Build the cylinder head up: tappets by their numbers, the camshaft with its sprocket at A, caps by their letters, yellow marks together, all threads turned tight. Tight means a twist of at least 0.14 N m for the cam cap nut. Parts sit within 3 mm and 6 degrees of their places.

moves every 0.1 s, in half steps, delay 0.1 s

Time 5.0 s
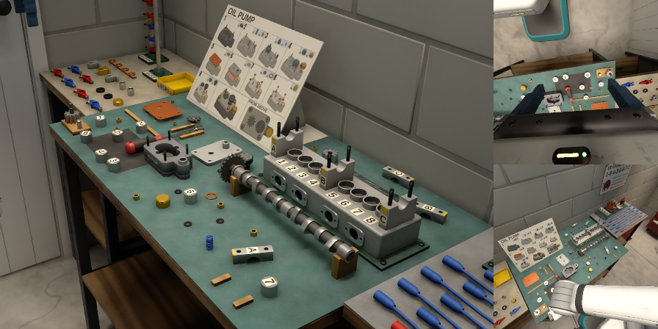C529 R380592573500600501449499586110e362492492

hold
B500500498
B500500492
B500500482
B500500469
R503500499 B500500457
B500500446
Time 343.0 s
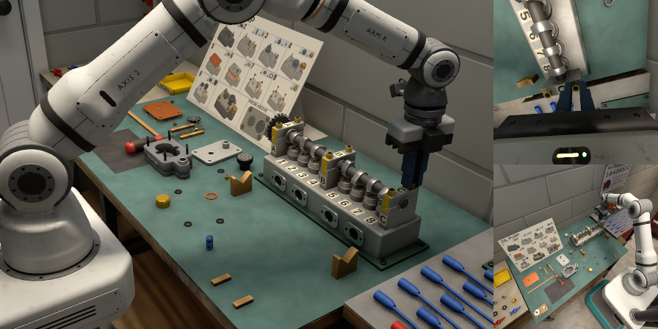C529 R577644493500600501595500530012e493550471

R501500498500624500500
R501500498500624500500
R501500498500596500500
R500500500500550500500
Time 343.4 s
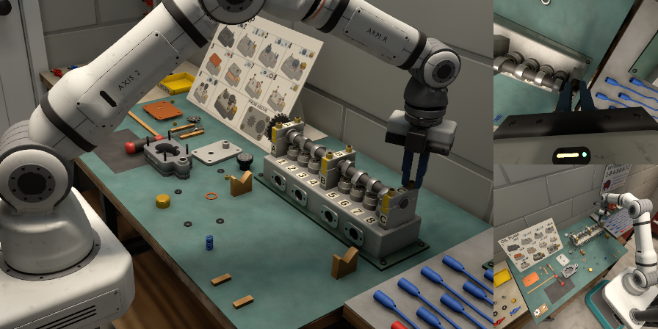C529 R577644492500600501585501448013e493550471

hold
hold
hold
R500500500500502500510
R500500500500502500507
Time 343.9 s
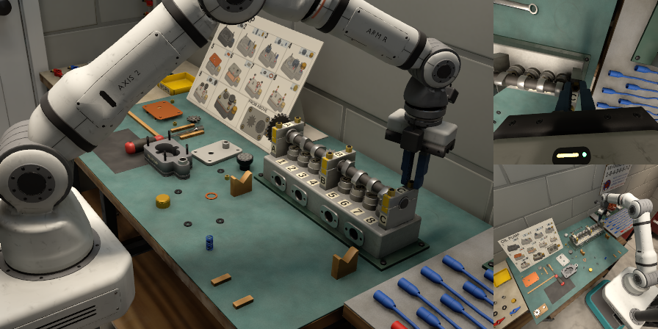C529 R577644492500600501578501438013e493550471

hold
hold
R500490500
R500474500
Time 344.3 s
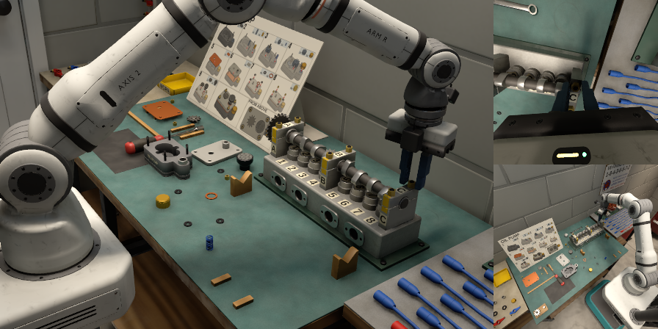C529 R577644492500600501578501437020e493551471

R496452498500488500500
R490430497500470500500
R482418495500448500540
R474422493500424500540
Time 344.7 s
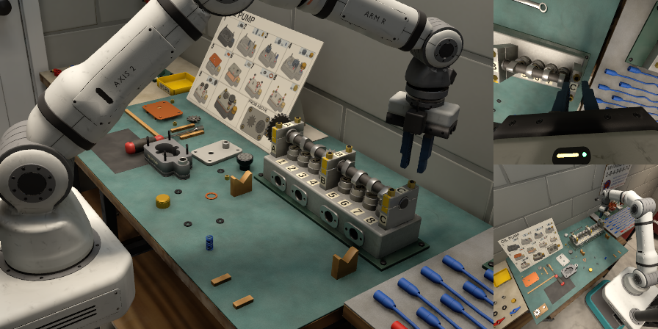C529 R576633492500600501586501448020e490547470

R468436492500410500540
R466444492500406500540
R468450492500406500540
R468450492499404502540
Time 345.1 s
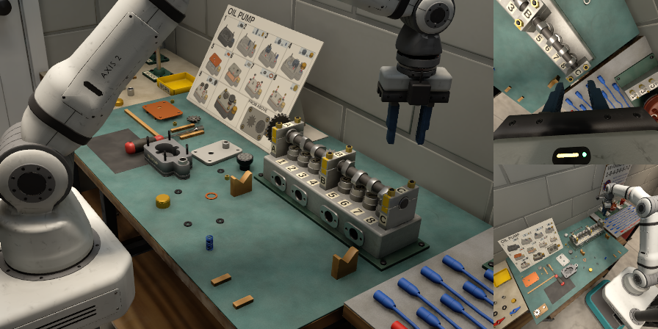C529 R569620490500600501600500509045e482540469

R468452492499404502540
R468450492500406500540
R471454492500414500540
R476462494500428500533
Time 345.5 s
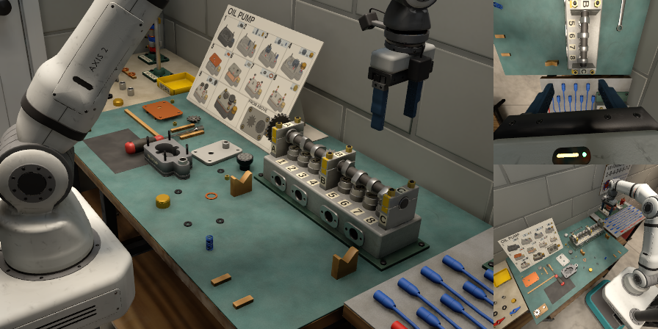C529 R563610489500600500572500569081e475534467

R484476496500450500500
R492488498499476502500
hold
hold
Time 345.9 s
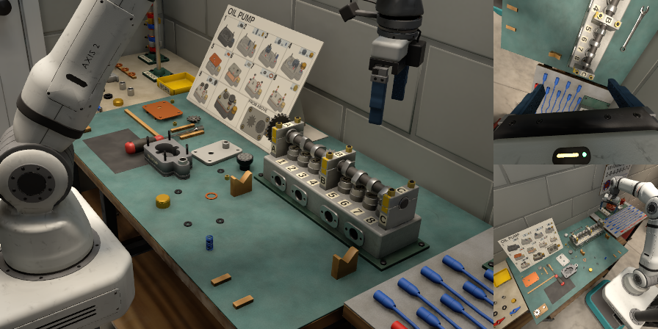C529 R560605488500600500548500588110e471531466

hold
R500500500
hold
hold
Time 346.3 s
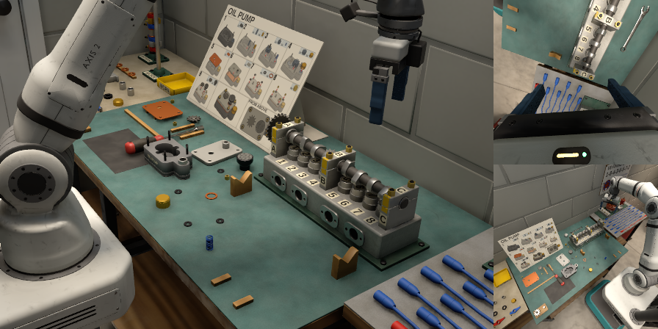C529 R560605488500600500548500587110e471531466

hold
hold
hold
hold
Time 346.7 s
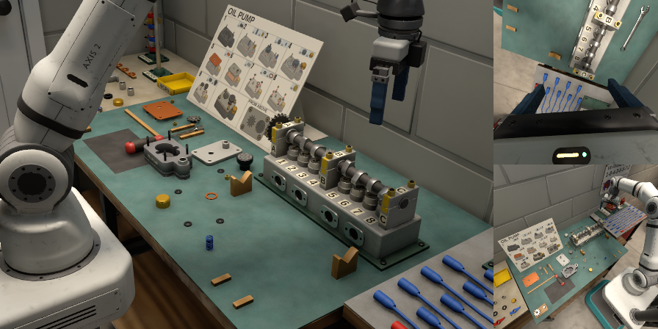C529 R560605488500600500549500587110e471531466

done
